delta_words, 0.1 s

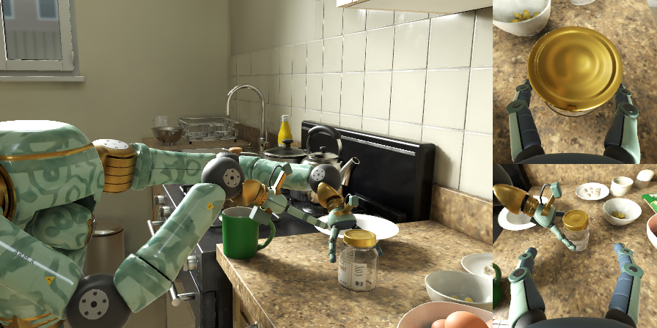R 106 229 726, 82 46 33, 38 0 -93, 83, tips 0 -48 96, 0 48 97. L 204 316 771, 23 66 -72, -95 0 -30, 83, tips 0 49 97, 0 -49 96. Camera 373, 0 18 98, 100 0 0

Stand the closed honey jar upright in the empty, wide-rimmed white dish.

R right 2t500500500i500500500 L right 2 up 1t500500500i500500500
